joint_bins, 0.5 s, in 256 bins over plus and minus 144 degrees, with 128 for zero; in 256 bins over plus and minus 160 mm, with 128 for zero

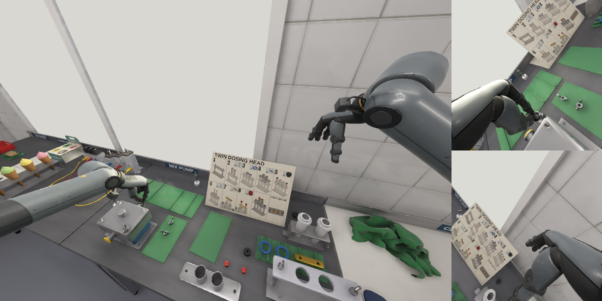R joints 42 76 -8 125 73 -96 48, 530 -275 483, 0 0 -100, 100 0 0, 96, tips 17 -13 122, 29 106 123, 6 107 125, -18 107 121. L joints 28 87 -41 106 87 -44 -11, 560 385 185, -3 10 -99, -82 57 9, 0, tips 16 -38 123, 24 -52 125, 6 -45 64, -13 -42 57. Torso joints 763. Base. Camera 139 3 718, 84 3 -55, 4 -100 0

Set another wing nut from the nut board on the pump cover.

128 128 128 128 128 128 128 255 128 128 128 128 128 128 128 128 128 128 128 128 128 128 127 127 129 129 127 0 128 128 128 128 128 128 128 128 128 128 128 128 127 128 128 128
